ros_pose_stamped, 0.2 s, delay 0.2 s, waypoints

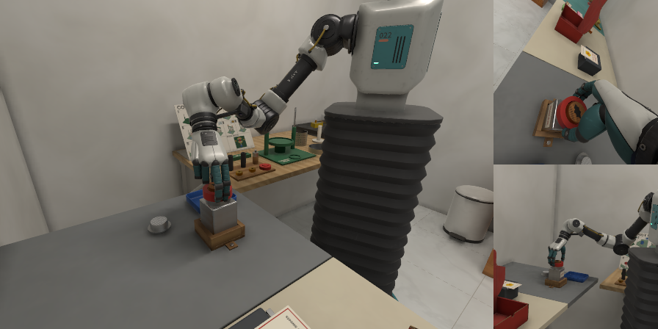R 480 -324 128, 0 -1 -100, 71 70 0, 64, tips 16 7 124, 24 85 125, 6 85 125, -10 41 58, -22 41 52. Camera 916 -34 387, -84 -41 -35, -44 90 1
pose: {position: {x: 0.4804, y: -0.3237, z: 0.1276}, orientation: {x: 0.386, y: 0.922, z: -0.002, w: 0.002}}
gripper: {position: 0.0638}
thumb: {thumb_x: 0.0156, thumb_y: 0.0067, thumb_z: 0.1245}
index: {index_x: 0.0237, index_y: 0.0855, index_z: 0.1253}
middle: {middle_x: 0.0062, middle_y: 0.0854, middle_z: 0.1252}
ring: {ring_x: -0.0096, ring_y: 0.0412, ring_z: 0.0575}
little: {little_x: -0.0216, little_y: 0.0411, little_z: 0.0520}

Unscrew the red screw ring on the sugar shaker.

pose: {position: {x: 0.4811, y: -0.3251, z: 0.1272}, orientation: {x: 0.593, y: 0.805, z: -0.002, w: 0.002}}
gripper: {position: 0.0837}
thumb: {thumb_x: 0.0151, thumb_y: -0.0031, thumb_z: 0.1245}
index: {index_x: 0.0238, index_y: 0.0963, index_z: 0.1253}
middle: {middle_x: 0.0062, middle_y: 0.0965, middle_z: 0.1252}
ring: {ring_x: -0.0096, ring_y: 0.0412, ring_z: 0.0597}
little: {little_x: -0.0213, little_y: 0.0396, little_z: 0.0548}
